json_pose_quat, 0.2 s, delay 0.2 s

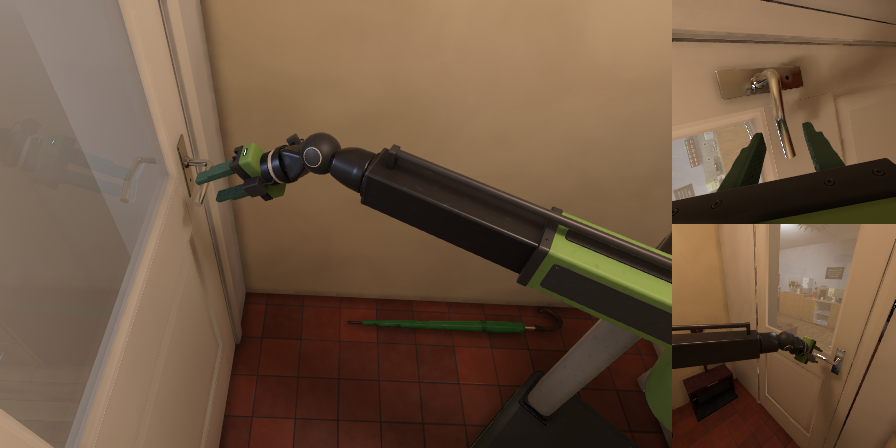R 405 -921 1035, 49 -69 -54, -41 36 -84, 49. Camera 728 -291 1756, -47 -43 -77, -72 69 6
{"arm": {"position": [0.405, -0.921, 1.035], "rotation": [0.120, -0.318, 0.817, -0.466], "gripper": 0.049}}

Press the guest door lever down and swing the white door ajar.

{"arm": {"position": [0.423, -0.950, 1.011], "rotation": [0.081, -0.321, 0.844, -0.421]}}
